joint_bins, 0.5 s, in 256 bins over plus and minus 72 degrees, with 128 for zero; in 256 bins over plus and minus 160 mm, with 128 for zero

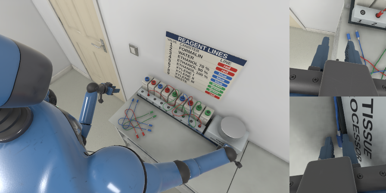R joints 33 28 50 14 -58 -126, 594 -492 21, 41 -2 -91, 91 -4 41, 20. L joints 25 -12 128 17 -77 -23, 465 328 205, 67 0 -74, 0 -100 0, 34. Torso joints 786. Base. Camera 107 -301 1065, 41 39 -82, 62 -78 -6

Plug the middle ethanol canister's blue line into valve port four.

128 128 131 122 118 132 56 128 128 128 128 128 128 93 128 128 128 128
